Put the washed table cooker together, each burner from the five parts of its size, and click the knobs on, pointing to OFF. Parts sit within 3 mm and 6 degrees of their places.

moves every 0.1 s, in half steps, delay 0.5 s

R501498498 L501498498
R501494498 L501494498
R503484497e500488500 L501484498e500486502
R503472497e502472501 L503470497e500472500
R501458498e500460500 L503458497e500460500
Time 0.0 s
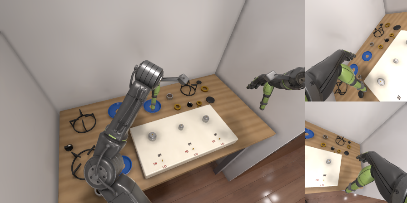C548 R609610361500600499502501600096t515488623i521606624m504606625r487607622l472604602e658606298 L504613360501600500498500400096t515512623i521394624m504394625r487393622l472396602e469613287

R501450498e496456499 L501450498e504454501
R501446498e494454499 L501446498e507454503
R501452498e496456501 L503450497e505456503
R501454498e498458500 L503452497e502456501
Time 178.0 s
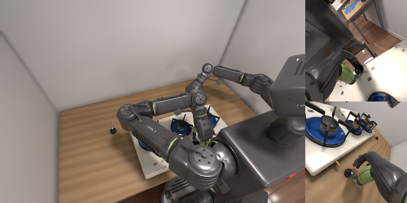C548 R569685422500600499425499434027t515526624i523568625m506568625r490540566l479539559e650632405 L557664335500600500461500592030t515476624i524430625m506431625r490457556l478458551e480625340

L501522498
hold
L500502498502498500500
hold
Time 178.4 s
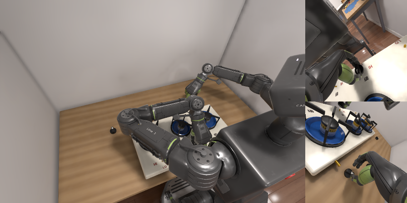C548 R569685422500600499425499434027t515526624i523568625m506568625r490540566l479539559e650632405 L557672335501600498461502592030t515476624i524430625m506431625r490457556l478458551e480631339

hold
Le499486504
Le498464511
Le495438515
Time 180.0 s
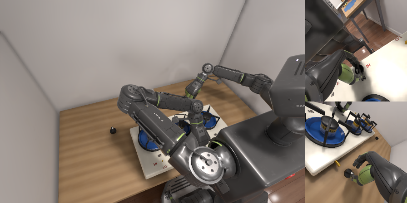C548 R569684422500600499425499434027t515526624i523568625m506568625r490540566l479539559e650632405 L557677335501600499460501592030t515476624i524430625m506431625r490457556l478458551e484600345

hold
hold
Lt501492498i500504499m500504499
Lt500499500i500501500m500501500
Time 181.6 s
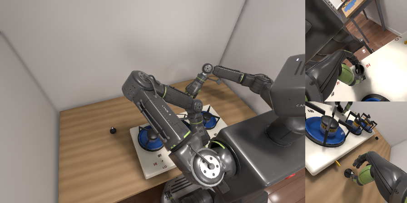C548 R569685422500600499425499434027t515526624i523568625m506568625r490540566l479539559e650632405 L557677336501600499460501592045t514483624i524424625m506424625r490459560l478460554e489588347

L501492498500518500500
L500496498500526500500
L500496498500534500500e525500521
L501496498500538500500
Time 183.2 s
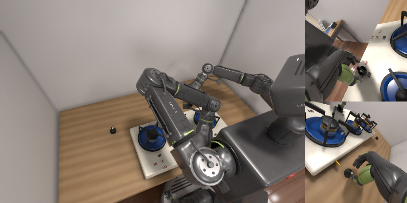C548 R569685422500600499425499434027t515526624i523568625m506568625r490540566l479539559e650632405 L557671336500600499529501596045t514483624i524423625m506424625r490460566l479461559e501592356

L499498496502536500500
L499496496502538501500e529488508
L499496496500538502500e525496509
L499496496500538500500e511526510
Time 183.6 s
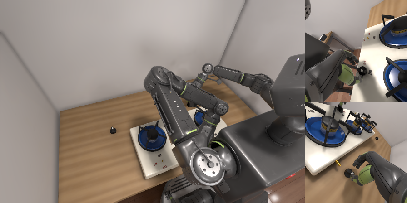C548 R569685422500600499425499434027t515526624i523568625m506568625r490540566l479539559e650632405 L557671335500600500552500586045t514483624i524423625m506424625r490460566l479461559e508591359

L499496496500536500500t501495500i500505500m500505500e501546512
L500496498500532500500e500548510
L500496498502526500500t500495500i500505500m500505500e502538508
L499492496502516500500t500496500i500505500m500505500e501526504
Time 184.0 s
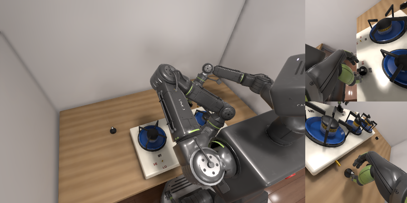C548 R569685422500600499425499434027t515526624i523568625m506568625r490540566l479539559e650632405 L557670335500600500576500565045t514483624i524423625m506424625r490460566l479461559e514590361

L499490496t500496500e498514500
L499492496t500499500i499501500m500501500e494508499
L497496497500500500500t500494499i499503499m500503499r500500499l500500499
Lt500499500i500501500m500501500r500500501l501500500
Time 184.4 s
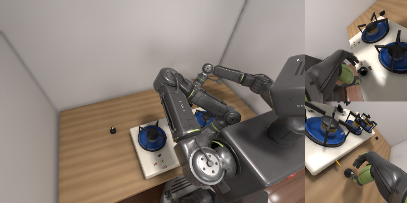C548 R569685422500600499425499434027t515526624i523568625m506568625r490540566l479539559e650632405 L557670335499600500589501545040t515481624i524426625m506426625r490460566l479461559e516597363

Lt500494499i500504499m500503499r500500499l500500499
Lt500501500i500499500m500499500r500500501l500500501
hold
L500502498500504500500
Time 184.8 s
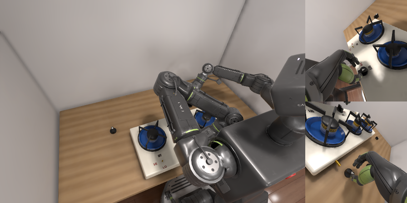C548 R569685422500600499425499434027t515526624i523568625m506568625r490540566l479539559e650632405 L557668335500600501593500536030t515476624i524431625m506432625r490460566l479461559e516601364

L500516498500512500500e505530503
L499528496500516500500e501560504
Re498504500 L499534496e496572501
L499532496t500496500i500503500m500504500e493560497
L498522499e495538495
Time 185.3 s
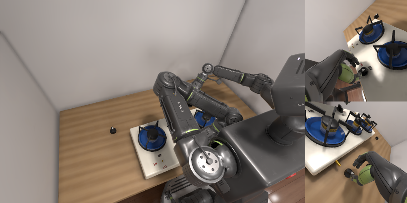C548 R569685422500600499425499434027t515526624i523568625m506568625r490540566l479539559e650632405 L557668335500600501593500536026t515473624i523433625m506433625r490460566l479461560e516601364

L498512499i500503500e497516497
L499504496t500497500i500503500m500504500e502500500
Lt500497500i500503500m500504500
Li500503500m500504500
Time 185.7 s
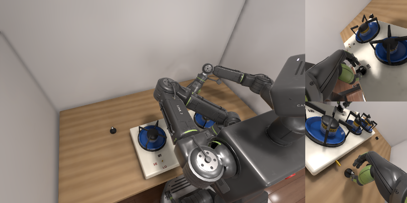C548 R569685422500600499425499434027t515526624i523568625m506568625r490540566l479539559e650633405 L557674335500600500596500528027t515474624i523432625m506432625r490460566l479461560e516611364

Lt500497500i500504500m500504500
Lt500497500m500504500
Li500504500m500504500
Lt500499500i500504500m501500500
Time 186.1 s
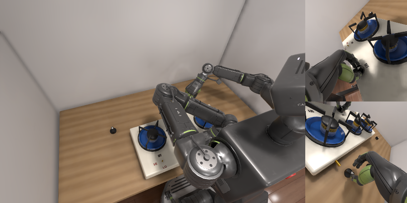C548 R569685422500600499425499434027t515526624i523568625m506568625r490540566l479539559e650632405 L557677335500600501596500528020t515470624i523435625m506436625r490460566l479461560e515616364

Li500499500
L500500498500498500500t500494498i500501499m500502499r500499499l500500499
L500500498500490500500t501488496i499503498m499506497r500500497l501500497e496488499
L498502499500484500500t501487496i499506498m499507497e495486497
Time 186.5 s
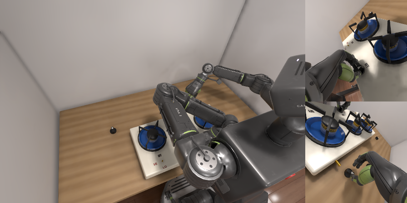C548 R569684422500600499425499434027t515526624i523568625m506568625r490540566l479539559e650632405 L557677335500600501596500528011t515467624i523440625m506441625r490460566l479461560e516616364

L498506499r500500497
L500510498r500500497l501500497
L499516496
L497520497r500500497
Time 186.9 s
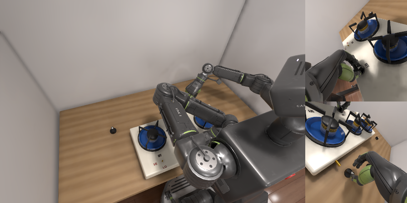C548 R569685422500600499425499434027t515526624i523568625m506568625r490540566l479539559e650633405 L557677335500600501596500529010t515466624i524441625m507442625r490460566l479461560e516616364

L500524498r500500497l500500498
L498526499
L498530499r499499497l500499498
L498532499
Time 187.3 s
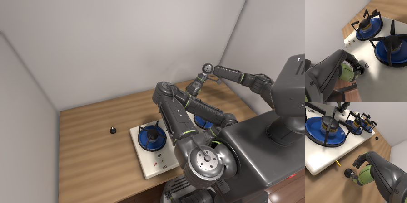C548 R569685422500600499425499434027t515526624i523568625m506568625r490540566l479539559e650632405 L557677335499600501593500536008t515465623i523442625m506443624r491460562l479461556e515614364

L498500499500500500500
Lr500499499l500499499
hold
Lt502487496r500499499
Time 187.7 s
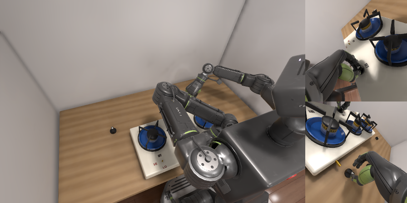C548 R569684422500600499425499434027t515526624i523568625m506568625r490540566l479539559e650632405 L557678335499600501594500535007t515465623i523442624m506443624r491460559l479461553e515615364

Lr500499499l500499499
Lt502484495i499506498m500507497r500498499
Lt503475489i498511496m499512494r500499500l500499500e498496500
L498500499t504468485i498514494m499515492e502484501
